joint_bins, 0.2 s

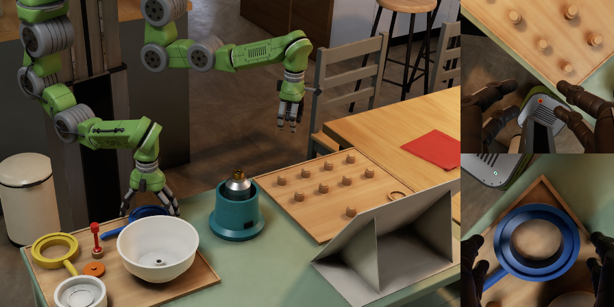R joints -9 -22 65 68 122 145 93, 455 -136 55, 0 0 -100, 79 62 0, 126, tips 18 -74 147, 18 73 147, -18 73 147, -18 -73 147. L joints 22 -6 97 22 120 148 -143, 494 369 182, 0 0 -100, 49 -87 0, 46, tips 18 31 147, 18 -31 147, -18 -30 146, -18 30 146. Torso joints 655. Base. Camera 1677 -914 1144, -64 56 -53, 65 76 2

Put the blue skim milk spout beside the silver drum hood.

128 132 115 132 136 118 136 227 128 134 128 128 124 128 128 124 128 128 132 128 128 128 128 128 128 128 128 93 128 128 128 128 128 128 128 128 128 128 128 128 128 128 128 128
